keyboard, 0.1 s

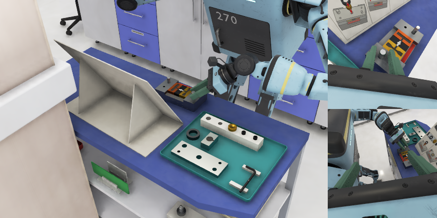R -30 490 1349, 62 46 -64, -71 -3 -71, 110. L 61 780 1039, -81 58 9, 11 0 99, 28. Base. Camera 839, -4 63 77, 100 6 0

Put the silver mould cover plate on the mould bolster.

L> r12
